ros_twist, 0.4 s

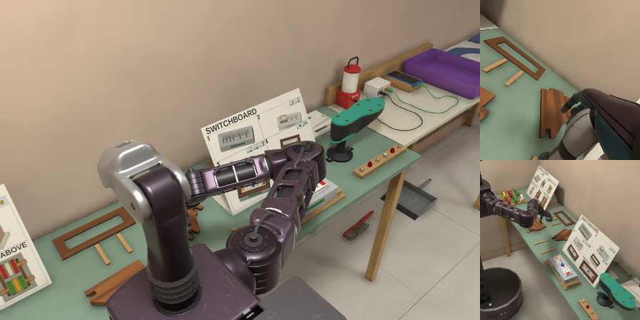R 444 -228 923, -1 1 -100, 98 -17 -1, 45, tips 13 -1 103, 12 75 101, 6 36 62, -9 34 55, -18 33 50. Base. Camera -277 138 1713, 62 -50 -60, -64 -77 -2

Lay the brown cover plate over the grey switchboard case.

twist: {linear: {x: 0.193, y: 0.130, z: -0.082}, angular: {x: -0.01, y: 0.00, z: 0.14}}
gripper: {position: 0.023}
thumb: {thumb_x: 0.002, thumb_y: 0.032, thumb_z: -0.022}
index: {index_x: 0.003, index_y: -0.023, index_z: -0.010}
middle: {middle_x: 0.000, middle_y: 0.000, middle_z: 0.000}
ring: {ring_x: 0.000, ring_y: 0.000, ring_z: 0.000}
little: {little_x: 0.000, little_y: 0.000, little_z: 0.000}
cmd_vel: {linear: {x: 0.000, y: 0.000}, angular: {z: 0.000}}
